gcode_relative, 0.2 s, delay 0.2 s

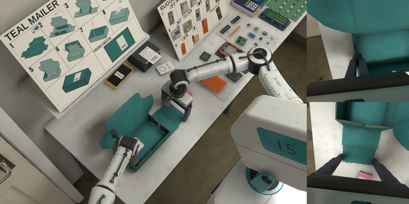R 498 -166 832, 0 0 -100, 100 0 0, 113. L 479 152 837, 10 -1 -99, 1 -100 1, 9. Base. Camera 134 371 2100, 32 -35 -88, -73 -68 0

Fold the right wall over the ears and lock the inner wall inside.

T1 G91 G1 X0.0 Y3.7 Z15.7 A0.0 B0.0 C0.0 S104.0
T2 G91 G1 X0.0 Y0.0 Z0.0 A0.0 B0.0 C0.0 S0.2
